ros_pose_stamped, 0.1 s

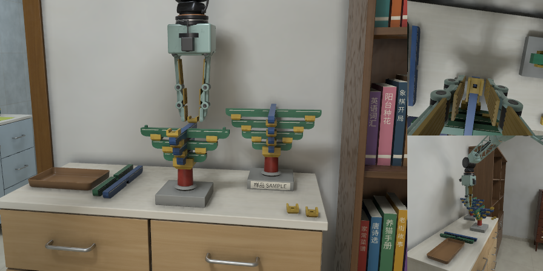R 875 -420 217, 1 0 -100, -1 -100 0, 38. Camera -260 -678 378, 96 19 -19, 20 -98 -1
pose: {position: {x: 0.8747, y: -0.4202, z: 0.2172}, orientation: {x: 1.000, y: -0.003, z: 0.003, w: 0.000}}
gripper: {position: 0.0376}

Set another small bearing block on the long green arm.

pose: {position: {x: 0.8700, y: -0.4196, z: 0.2347}, orientation: {x: 1.000, y: -0.016, z: 0.003, w: 0.000}}
